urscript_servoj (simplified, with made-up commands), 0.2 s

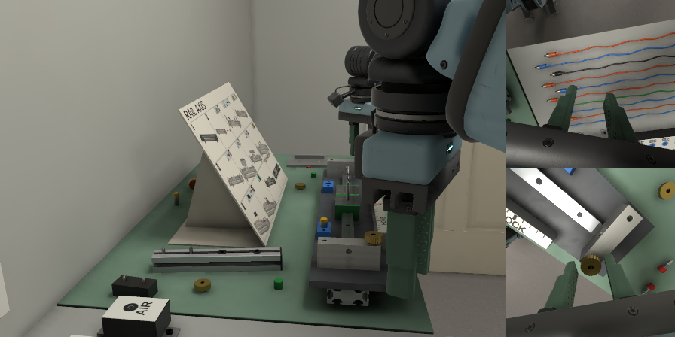R joints 120 82 -90 127 -87 93 -7, 375 -379 971, 0 0 -100, 79 -61 0, 36. L joints 121 79 -73 124 -76 109 -155, 367 380 1067, -1 0 -100, 38 92 0, 36. Torso joints 420. Base. Camera 425 764 1268, 18 -94 -28, -98 -17 -3
right: servoj([2.0872, 1.4226, -1.5630, 2.2152, -1.5134, 1.6287, -0.1163])
right: rq_move(171)
left: servoj([2.1150, 1.3736, -1.2685, 2.1603, -1.3182, 1.8990, -2.7050])
left: rq_move(171)
set_torso([0.420])
set_base([0.000, 0.000, 0.0000])

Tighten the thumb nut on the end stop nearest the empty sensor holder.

right: servoj([2.0571, 1.4227, -1.5307, 2.2147, -1.5147, 1.6331, -0.6053])
